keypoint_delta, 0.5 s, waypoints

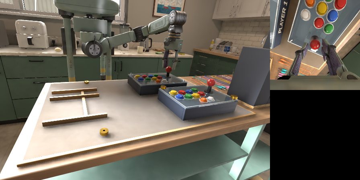R 212 170 831, 0 100 0, -76 0 66, 43. Base. Camera 305, 3 38 93, 100 -8 0

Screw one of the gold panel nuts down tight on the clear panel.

R451485416512501520489501481 B500500500
